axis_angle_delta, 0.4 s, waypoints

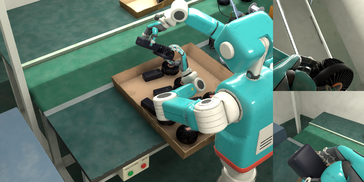R 454 80 312, -19 61 -77, 98 2 -22, 34, tips 11 6 82, 14 49 83, 3 50 83, -8 51 80, -18 50 72. L 429 -2 248, 75 60 29, -20 62 -76, 34, tips 10 -6 82, 13 -51 83, 2 -50 83, -8 -48 80, -19 -45 72. Camera -444 731 1083, 62 -41 -67, -57 -82 -1

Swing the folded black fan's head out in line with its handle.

right position: -0.1 0.2 -0.5; rotation: -0.98 0.02 0.17 5.8; gripper: 2.0; thumb: 0.6 4.8 -2.8; index: -0.1 -2.8 -1.3; middle: 0.1 -1.7 -0.6; ring: 0.0 -0.7 -0.2; little: 0.0 -0.5 0.0
left position: 0.0 0.6 -0.3; rotation: 0.97 0.07 -0.21 5.8; gripper: 2.0; thumb: 0.4 -4.9 -2.9; index: 0.1 2.8 -1.1; middle: 0.1 1.4 -0.5; ring: 0.0 0.6 -0.1; little: 0.0 0.1 0.0
